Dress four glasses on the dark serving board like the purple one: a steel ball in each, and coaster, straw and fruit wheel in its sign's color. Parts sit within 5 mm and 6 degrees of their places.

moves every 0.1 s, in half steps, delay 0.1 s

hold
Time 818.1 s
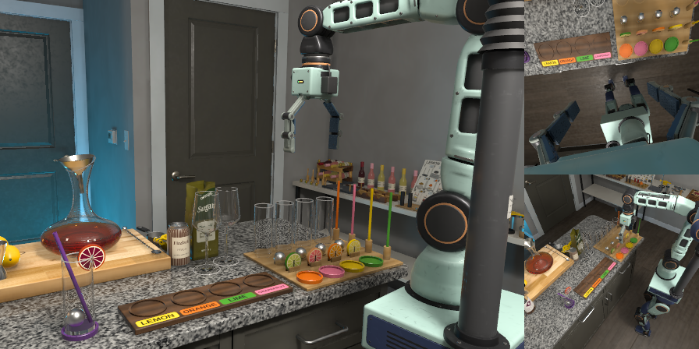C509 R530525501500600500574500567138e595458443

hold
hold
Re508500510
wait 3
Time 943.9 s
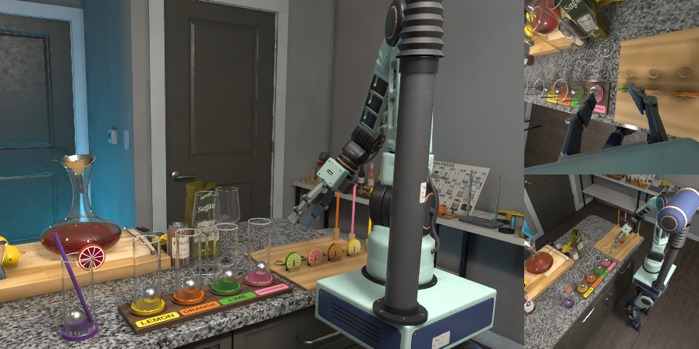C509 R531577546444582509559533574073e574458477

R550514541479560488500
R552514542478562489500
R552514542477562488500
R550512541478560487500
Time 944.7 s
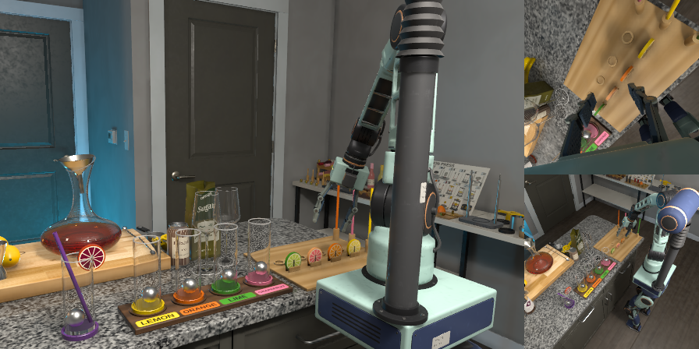C509 R553583565475595518595528486073e579459484

R551514540479562488500
R553512541478562487500
R551514540478562487500
R549516539479560488500
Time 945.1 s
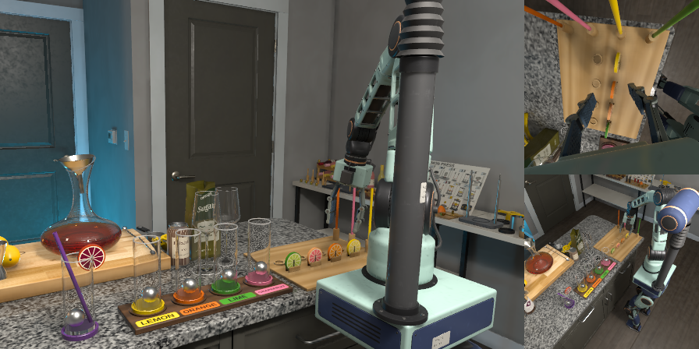C509 R564586574491599509580513442073e581462496

R547522538485550491500e511528563
R543528533491536492500e515528553
R527532521496518495500
R513532510
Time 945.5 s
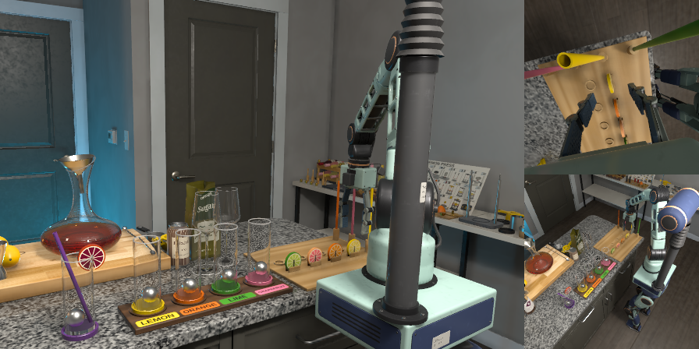C509 R574591581499600500558500418073e583468509

R502520504500500500500
hold
hold
hold
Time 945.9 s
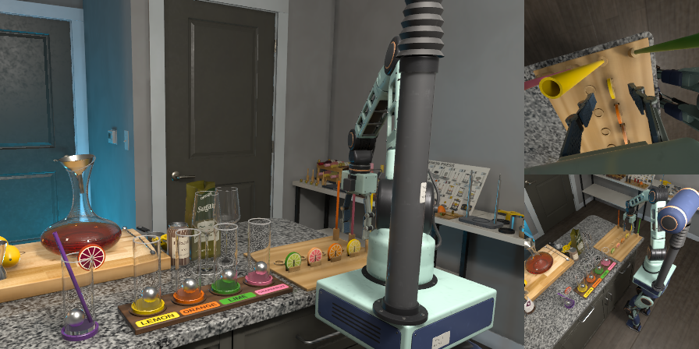C509 R574595582499600499557500418073e584471513

R497520501500500500460
R495540501500500500460
R495540501500500500460
R497528501500500500460
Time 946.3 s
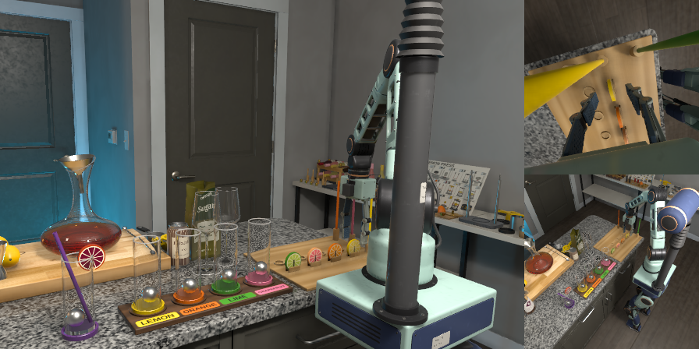C509 R574600582499600499557500418057e584472516

R498514499500500500471
hold
hold
hold
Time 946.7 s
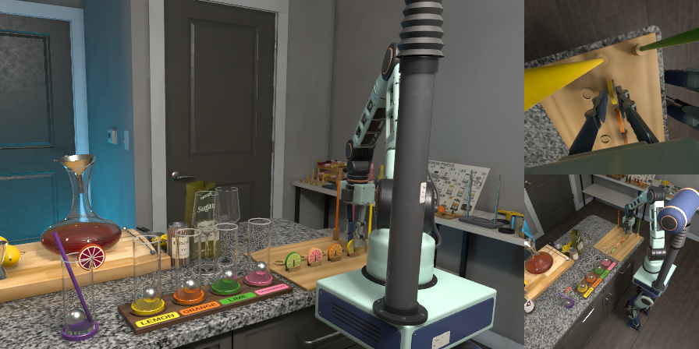C509 R573603582499600499557500418022e584474518

hold
hold
R500500500500500500486
hold
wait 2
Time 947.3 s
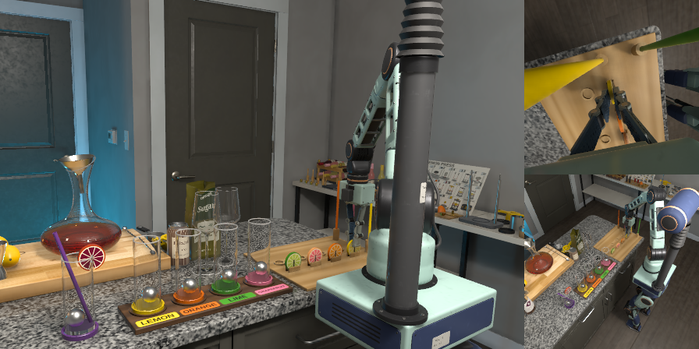C509 R573603582499600499557500418007e584474518

hold
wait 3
R500464500
R498428499
R492404493
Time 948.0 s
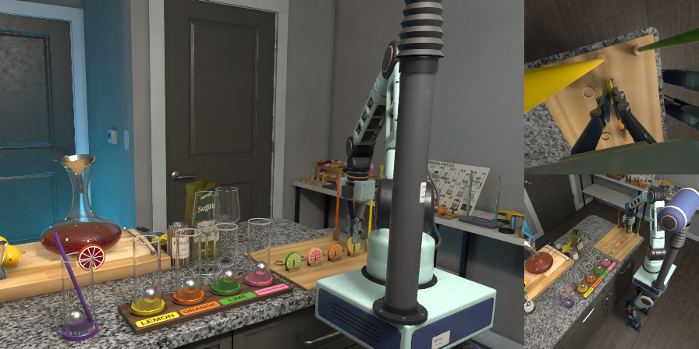C509 R573597582499600499557500418007e584473516

R483402485500500500500
R469404477
R456410469
R441426458
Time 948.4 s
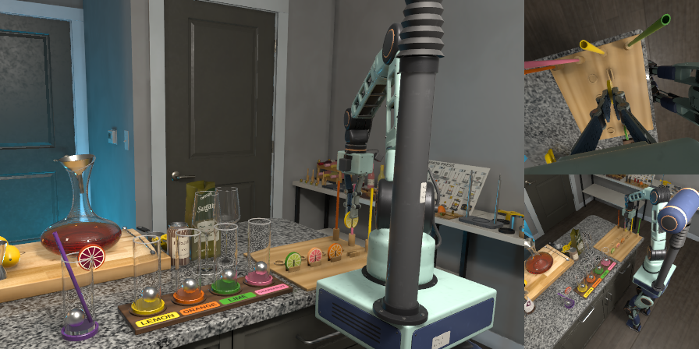C509 R569577579499600500557500418007e580465504

R429442451
R420460443
R418476439
R415484440
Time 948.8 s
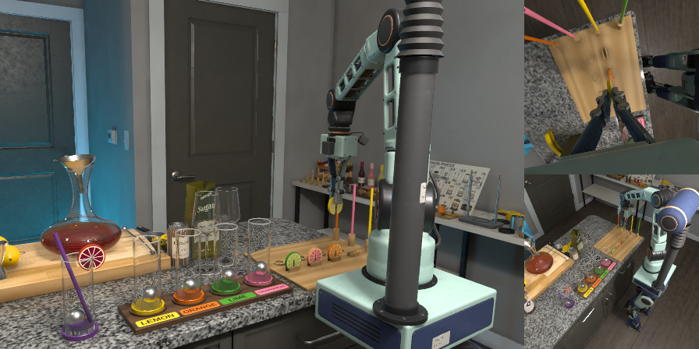C509 R553565567500600500557500418007e574460490

R413486439
R413488439
R414488437
R415488440
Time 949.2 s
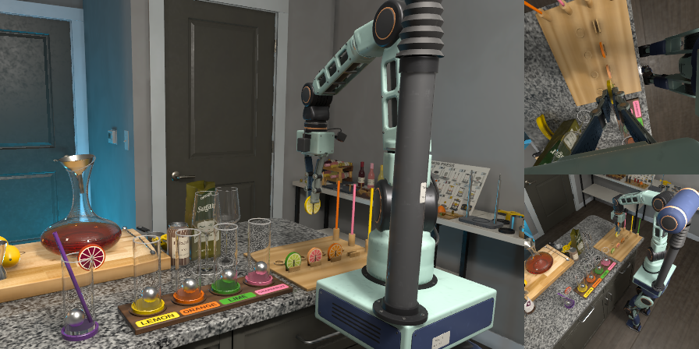C509 R535563553500600500557500418007e570458481

R415488440
R414488437
R416488438
R415488440
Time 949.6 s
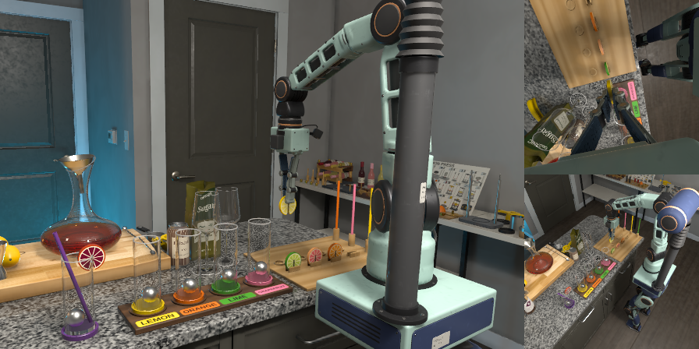C509 R517560540500600500557500418007e568458476

R415488440
R411486438
R413486439
R415488440
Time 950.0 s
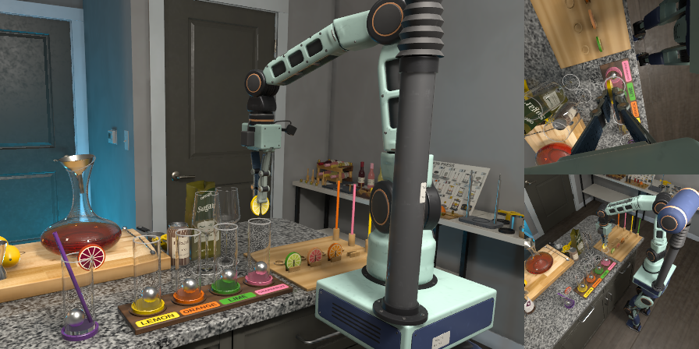C509 R498557526500600500557500418007e566458476

R417488441e484506535
R414488437e477510542
R415488440e470512543
R414488437499500502500e459516541
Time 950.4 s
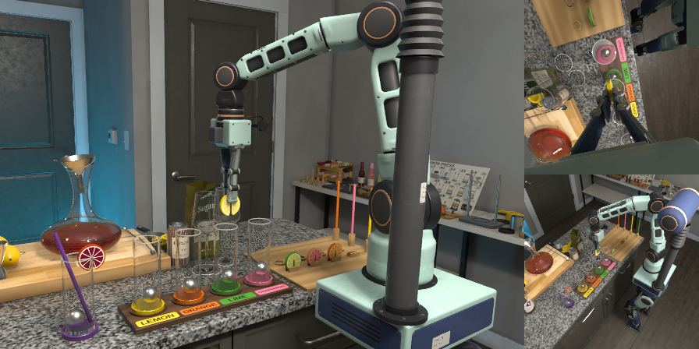C509 R480554512500600500557500418007e561460484

R413488439
R413488439
R413490439
R418496439
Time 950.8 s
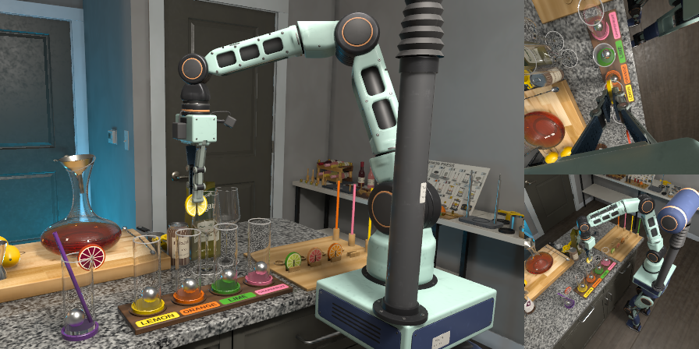C509 R461551498500600500557500418007e549464492

R420508443
R440532457
R467548478e467520513
R486534492e487510511
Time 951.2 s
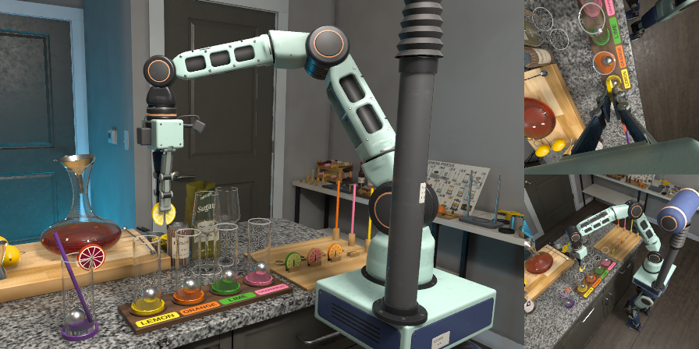C509 R447556488501600500557500418007e534471495

R497512498e500502504
hold
hold
R498524499499500502500
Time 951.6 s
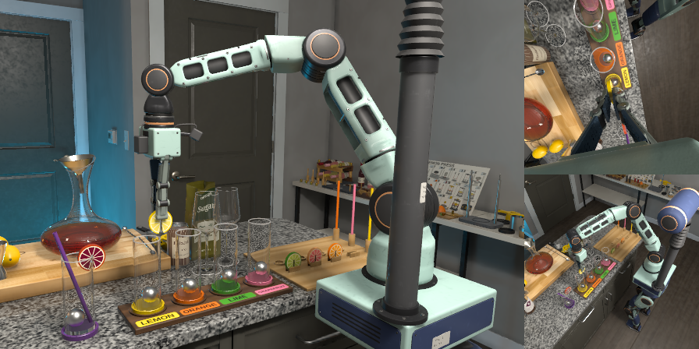C509 R446559487500600500557500418007e532472496

R496546495
R498546496
R499532497
R500520500
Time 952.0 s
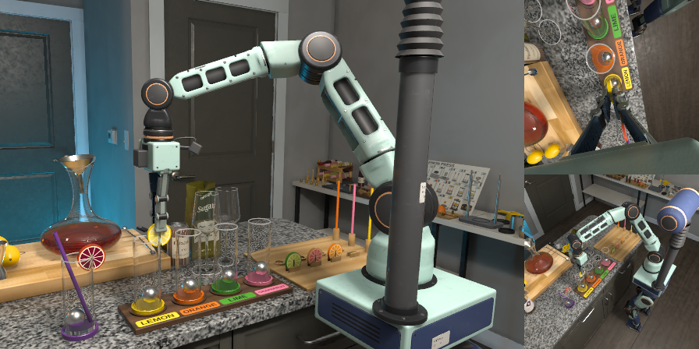C509 R445566486499600499557500418007e531474497

R502514501
R500508500
R500502500
hold
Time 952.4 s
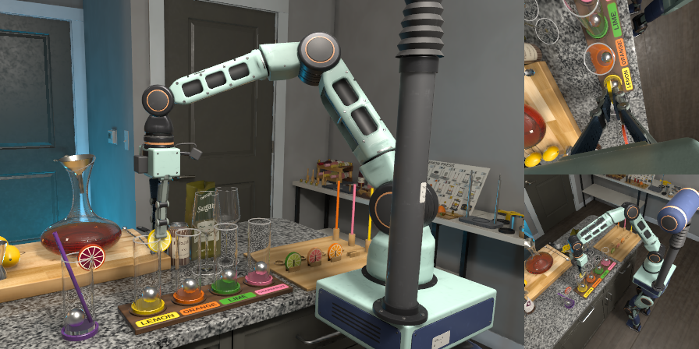C509 R445569486499600499557500418007e530474497

hold
R500500500500500500515
hold
hold
hold
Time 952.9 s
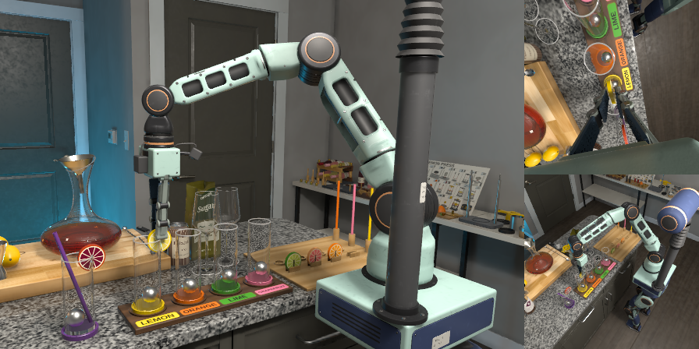C509 R445569486499600499557500418021e530474497

hold
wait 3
R505464503
R514432511e527482493
R541430529e551472493
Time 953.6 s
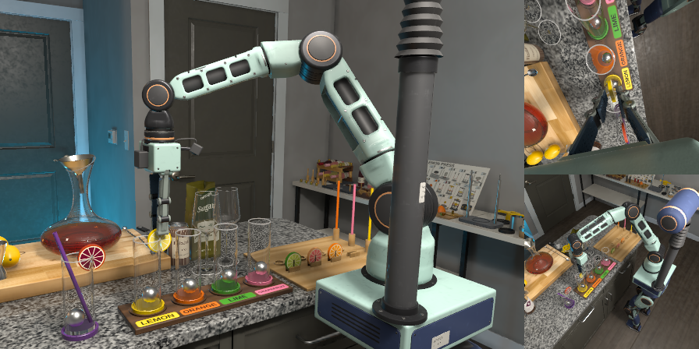C509 R446564487499600499557500418022e531473497

R569454548e569464490
R583482559e576464485
R587502561e571470479
R589514565e565474473
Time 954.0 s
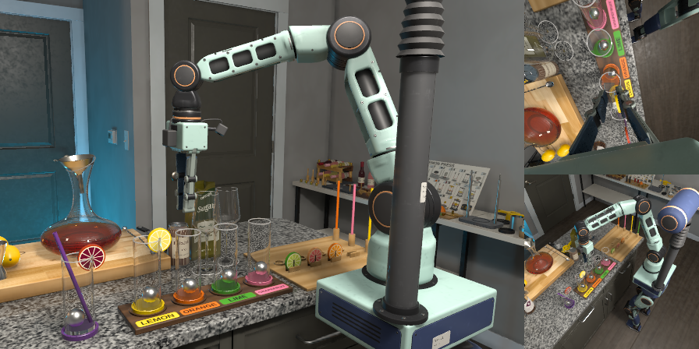C509 R461556498499600499557500418022e545466494

R588518564e556478468
R588518564501500498500e547482468
R589518565
R589518565
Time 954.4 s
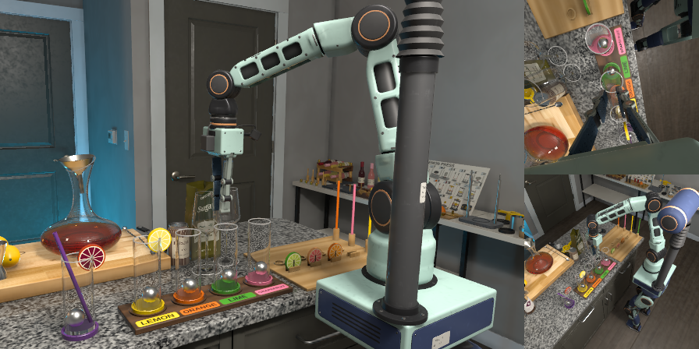C509 R480560512499600499557500418022e559461488

R589518562
R589518565
R589518565
R591518566
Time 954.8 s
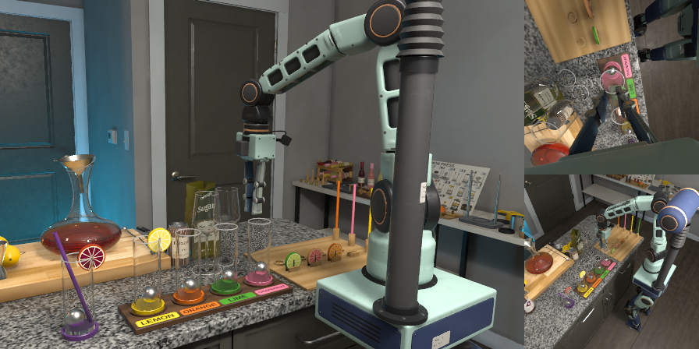C509 R499564526498600499557500418022e565459480

R588518564
R591518566
R591518566
R591518566
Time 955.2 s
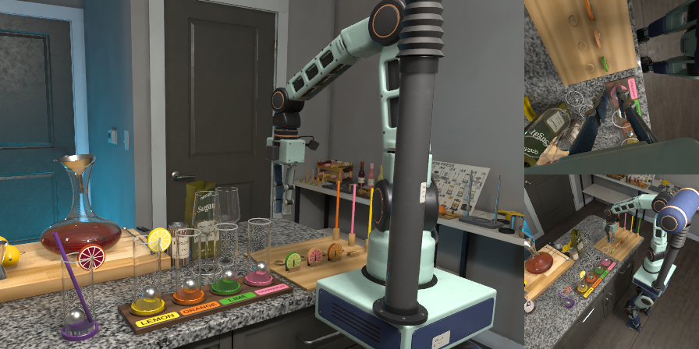C509 R518568541498600499557500418022e568458479

R589518565
R588518564
R588522564
R588530564502500497500e528512547
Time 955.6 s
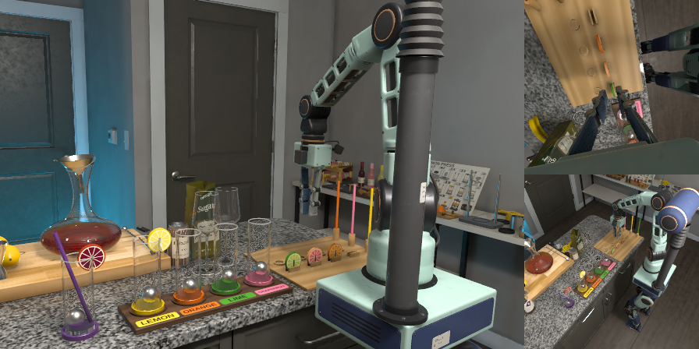C509 R537572555498600499557500418022e571459485

R583538559
R575556554
R559572545
R539580528
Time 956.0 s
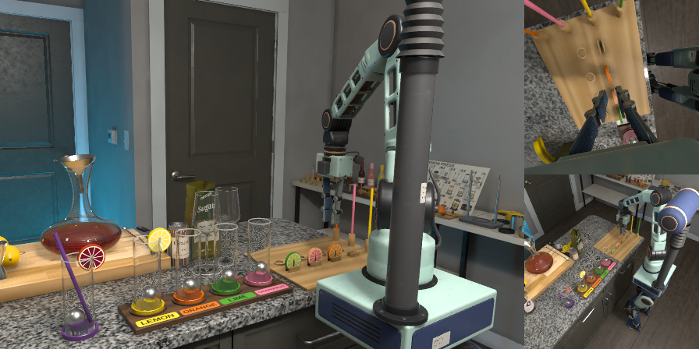C509 R554582568499600499557500418022e577462497

R520574514
R504544505
R500514500
hold
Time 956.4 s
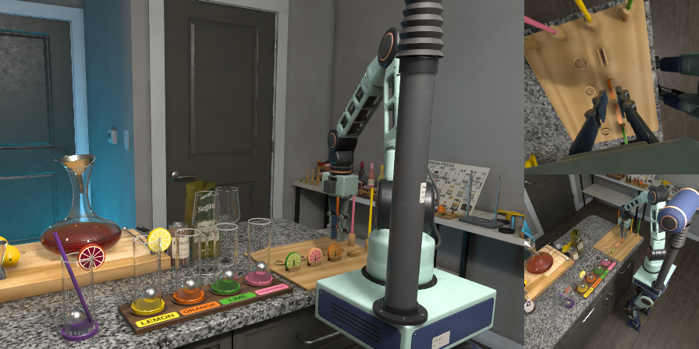C509 R558595571499600499557500418022e580467507

hold
R496520500
R493540500
R496540500
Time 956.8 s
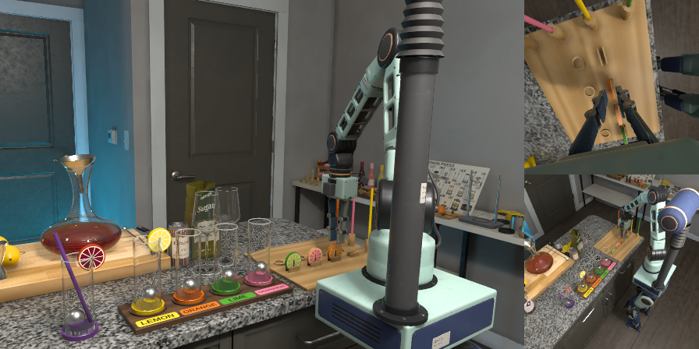C509 R558597570500600500557500418022e579467508

R500528500
R501514498
hold
R500500500
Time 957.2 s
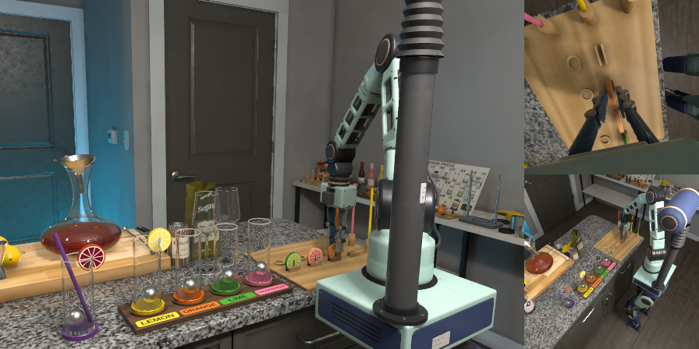C509 R557603570500600500557500418022e579470512

hold
R500500500500500500486
hold
hold
hold
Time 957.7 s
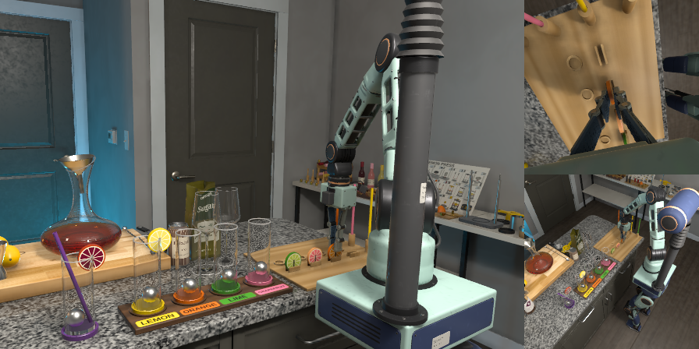C509 R557603570500600500557500418007e579470512

hold
hold
R498464499
R497428498
R491402492
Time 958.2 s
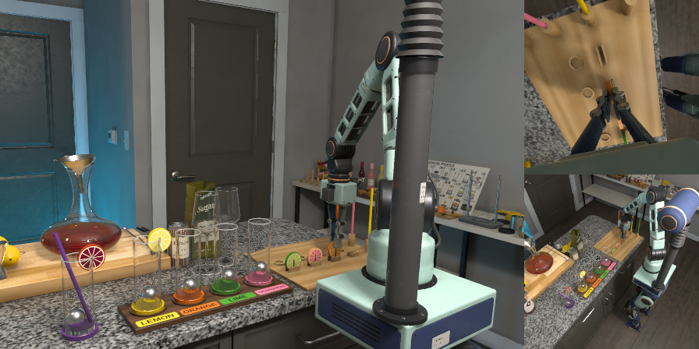C509 R557598571500600500557500418007e579469511

R485400486
R471402478
R457410467
R440424457
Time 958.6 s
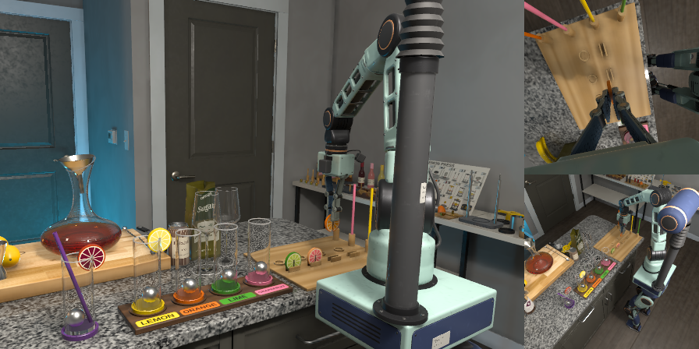C509 R553576567500600500557501418007e576462496

R430440449
R422456444
R418470439
R414480437
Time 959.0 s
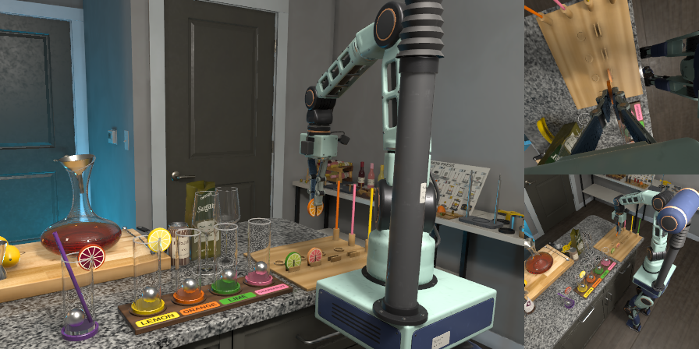C509 R537564555500600501557500418007e571459483

R412482436
R416482438
R414482437
R414484437
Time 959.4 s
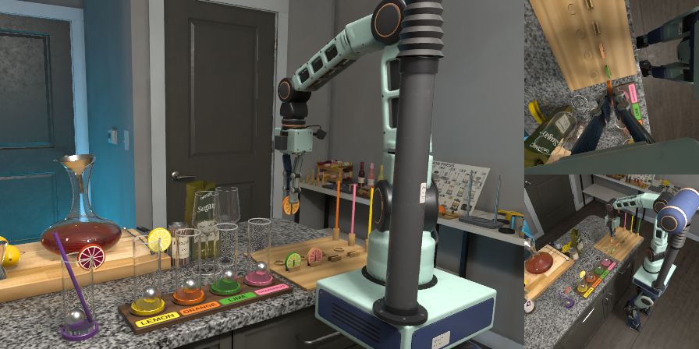C509 R519560541500600500557500418007e568458476

R413484439
R413482439
R416482438
R412482436498500503500
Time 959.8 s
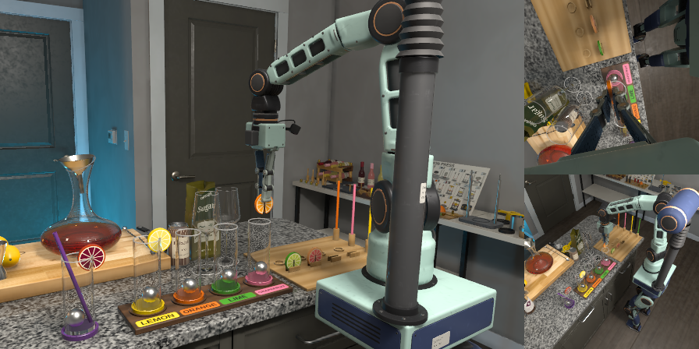C509 R501556527501600500557500418007e566458475

R414484437e487504534
R416484438e482508545
R417484441
R414490437
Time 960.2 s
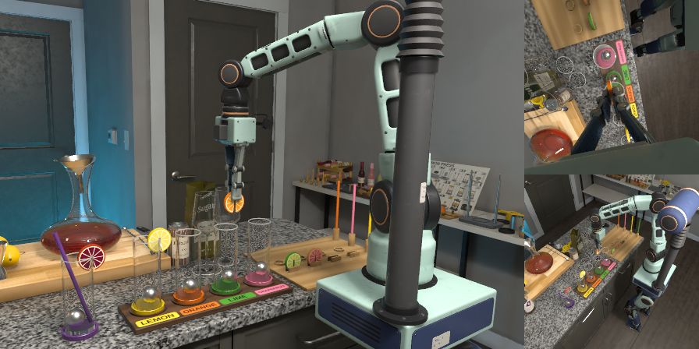C509 R483553514500600500557500418007e563459482

R418502439
R438528456
R462548475
R485536491
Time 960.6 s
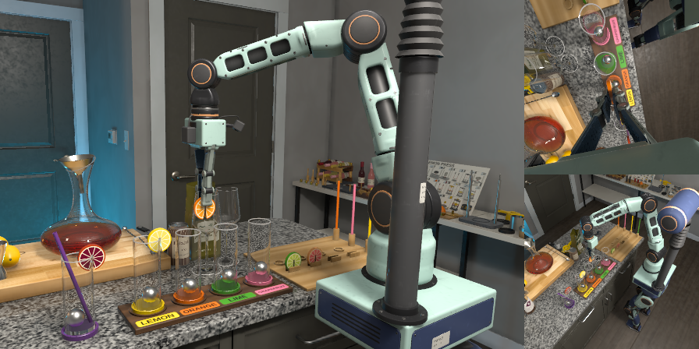C509 R467556502500600500557500418007e553463492

R498512499
hold
hold
R497524501
